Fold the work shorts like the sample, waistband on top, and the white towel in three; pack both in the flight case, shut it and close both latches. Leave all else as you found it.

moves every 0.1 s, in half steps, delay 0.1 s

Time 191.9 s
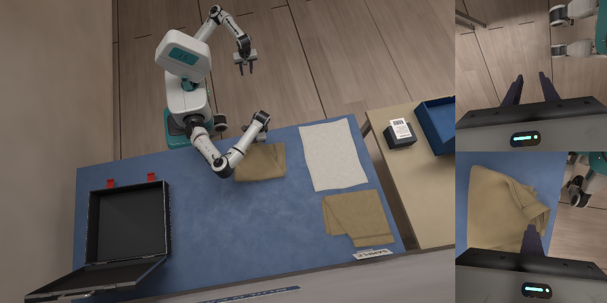C568 R496874401481598497484500599000e459809347 L486865516500600500401500483044e449810580

R505528463497500510500
R502532471497500510500e504500503
R498540482e500496502
R491542491498500502500
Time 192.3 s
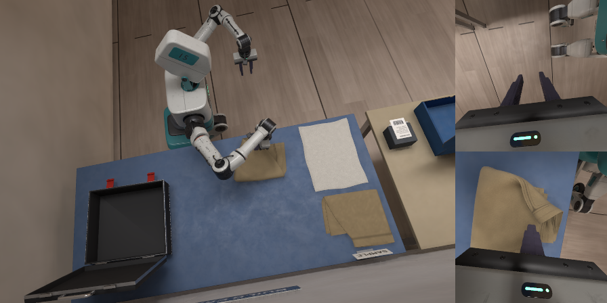C568 R495882396474597496484500599000e458810347 L486865516500600500401500483044e449810580

R481530496
R474514501
R464502504
R457500509
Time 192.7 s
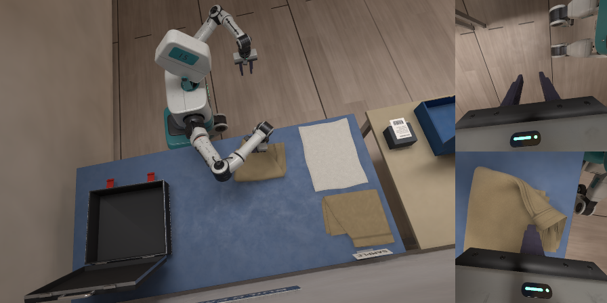C568 R490884396474597496484500599000e456812344 L486865516500600500401500483044e449810580

R451500514
R449500514
R449500512500500504500
R451500512501500506500
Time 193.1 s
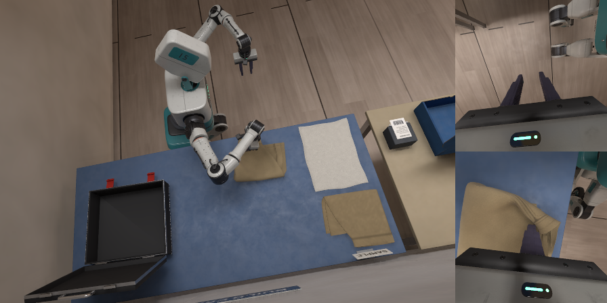C568 R479885399474596496484500599000e452814342 L486865516500600500401500483044e449810580

R453500512499500506500
R455498512499500508500
R455498514499500508500e502504500
R453500512499500508500
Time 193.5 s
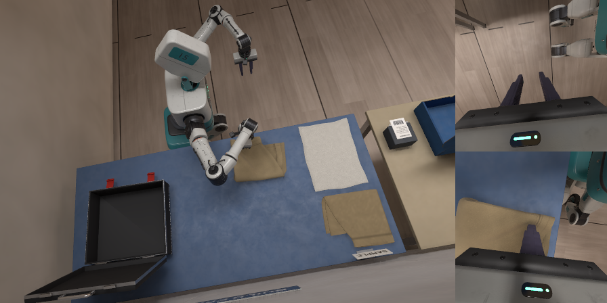C568 R469884402469595495484500599000e451814341 L486865516500600500401500483044e449810580

R449502512499500510500
R449502514499500508500
R451502514499500508500
R455502512499500508500
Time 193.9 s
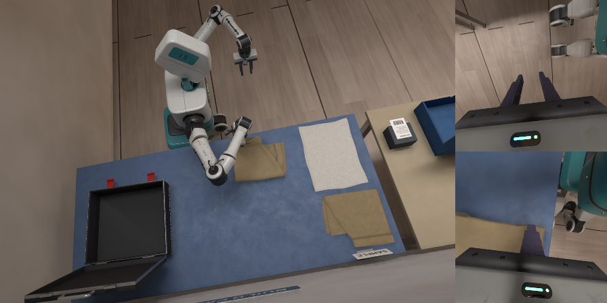C568 R458885405463593494483500599000e451814341 L486865516500600500401500483044e449810580

R469500510499500508500
R485496508
R495486507
R497478504
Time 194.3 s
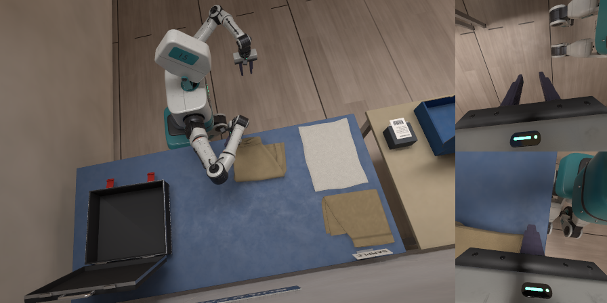C568 R453883407460592493483500599000e452812342 L486865516500600500401500483044e449810580

R498472502
R500470502
R499468504
R498468502e498496502
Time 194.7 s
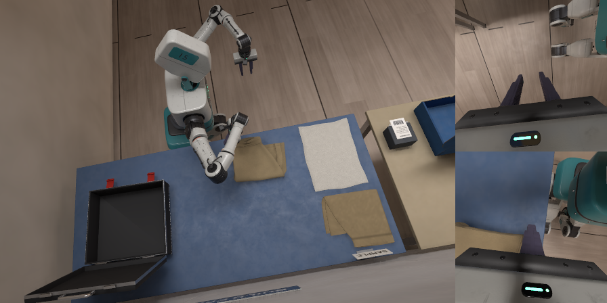C568 R453877408460592494483500599000e451810343 L486865516500600500401500483044e449810580

R500472500
R500478500
R500486500
hold
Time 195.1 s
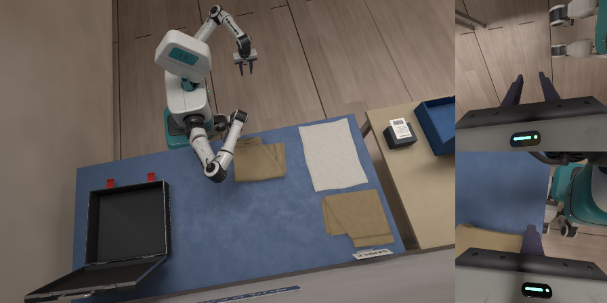C568 R453872408460592494483500599000e450809343 L486865516500600500401500483044e449810580

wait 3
R500500500
R502500500
R504498500504502500500
R506498497e487504490
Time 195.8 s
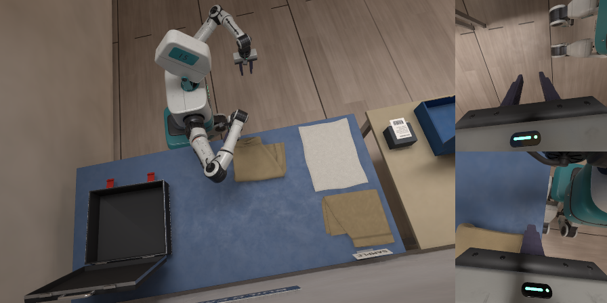C568 R453872408460592495484499599000e450810342 L486865516500600500401500483044e449810580

R506498497506502497500e483500492
R508498499507502495500e481502490
R510498497507502495500e480508488
R512498497510502497500e478510487
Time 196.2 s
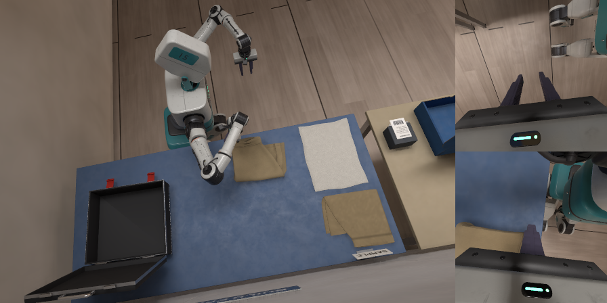C568 R455871407463593500486494599000e446811340 L486865516500600500401500483044e449810580

R514498496512502497500e476512487
R514498498513500494500e476516485
R514498500513500492500e476520485
R516496500515500492500e476522487
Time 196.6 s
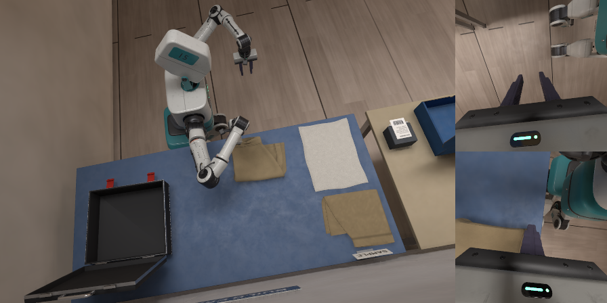C568 R458871407467594511486483598000e440814337 L486865516500600500401500483044e449810580

R516496502517498494500e478526487
R517498504517496494500e480530484
R517498506519496492500e482534488
R517498510521494491500e484540488
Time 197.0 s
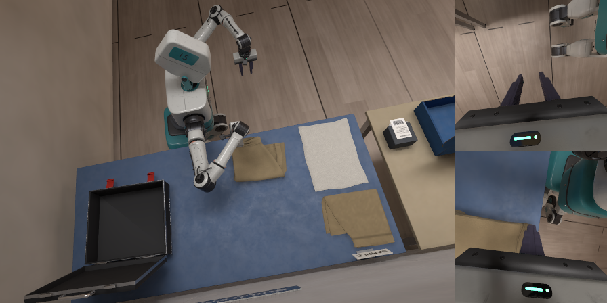C568 R462870407472593523483472594000e436822334 L486865516500600500401500483044e449810580

R518498514521492491500e491538491
R520496516521490491500e495538493
R519494520523486489500e503546496
R519496524523484487500
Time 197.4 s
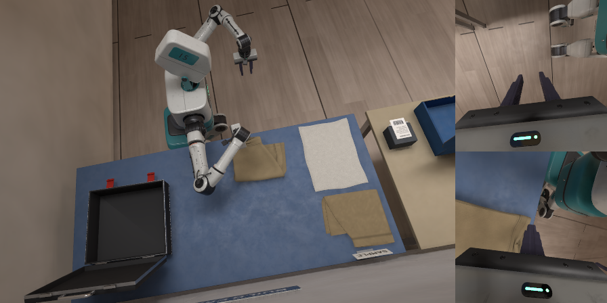C568 R466869411476590537472458586000e435831332 L486865516500600500401500483044e449810580

R520494528523482487500e514542502 Le500502500
R520492532523480487500e521540503
R521490536522476485500e529540508
R519490538520474485500e536536512
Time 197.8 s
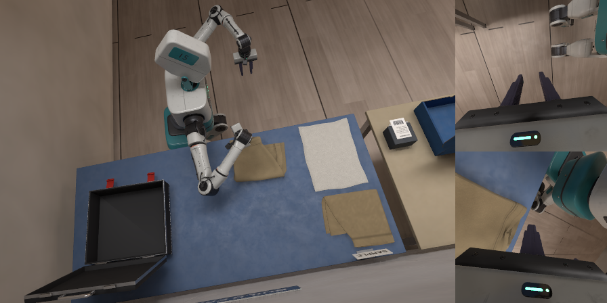C568 R471867419479585549452447570000e439840333 L486865516500600500401500483044e449811580

R517488540518474484500e540526517
R515486542516472484500e542520517
R513486543514472482500e543510519
R511486543510470483500e547506520
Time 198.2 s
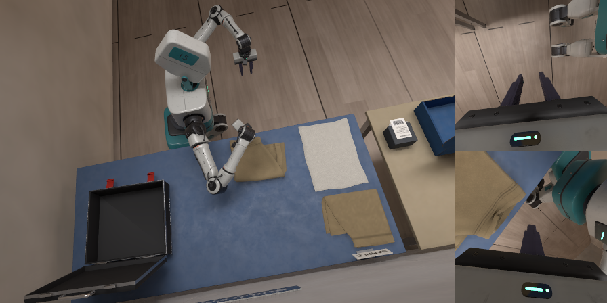C568 R474865427478582553434447554000e449845337 L486865516500600500401500483044e449811580

R509486541508470483500e550494526
R509486541506470481500e545490523
R507488539506470481500e546484529
R507488537504470481500e544478529
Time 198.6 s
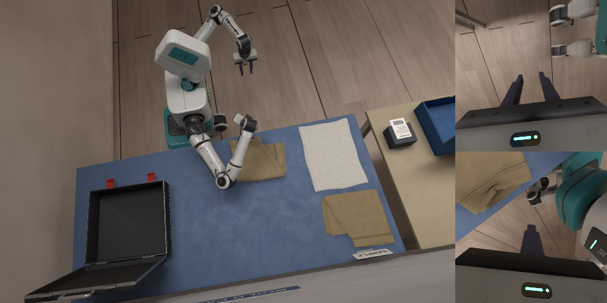C568 R476862436477583551417456533000e461843343 L486865516500600500401500483044e449811580

R504488536499470480500e542470527
R504490532498472480500e538464528
R505492528496474480500e532462526 Le500500500
R505492524494476481500e527458525
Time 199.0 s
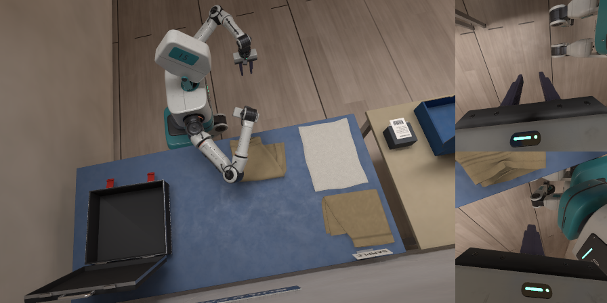C568 R477860443479587544406470514000e470836350 L486865516500600500401500483044e449811580

R505492522494478483500e523458525
R506494517492480483500e519456524
R508496513492480483500e515456524
R507496511492482485500e511458521
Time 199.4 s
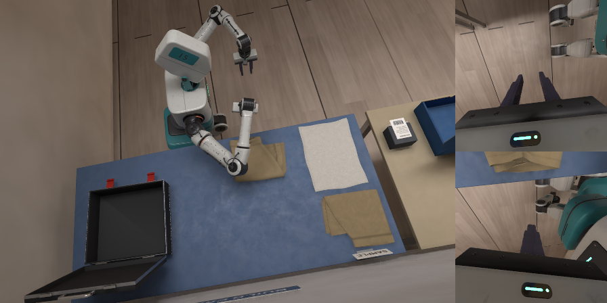C568 R479858447484592535401484499000e475826356 L486865516500600500401500483044e449811580

R507496509490486485500e508458519
R509496507490488485500e506462517
R509498505492488487500e502464516
R508498503493490491500e500468514
